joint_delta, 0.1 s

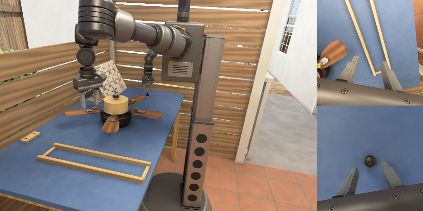R joints 73 80 -126 88 -37 -1 -2, 290 -634 812, 0 0 -100, 98 18 0, 52. L joints 114 52 -120 126 -73 6 -60, 424 350 1066, 0 0 -100, 65 76 0, 48. Torso joints 840. Base. Camera 80 1183 1436, 5 -92 -39, -100 -8 6

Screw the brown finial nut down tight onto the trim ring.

R500499495500505499392500 B500500500
